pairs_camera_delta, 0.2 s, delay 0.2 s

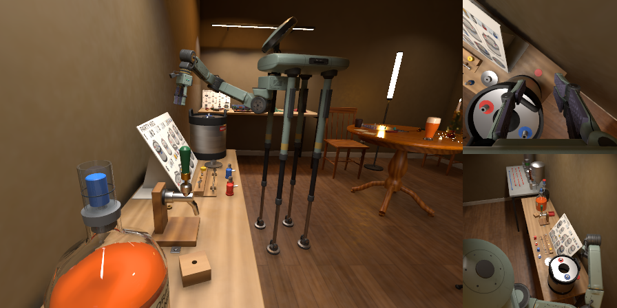R -285 -292 1245, -20 97 16, -63 -25 73, 52. Base. Camera 403, 3 -96 -29

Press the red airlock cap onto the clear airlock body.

position x=-24 y=+78 z=+9 rotation rx=+6.1 ry=-10.7 rz=-9.2 | base forward=+0 left=+0 turn_left=+0.0
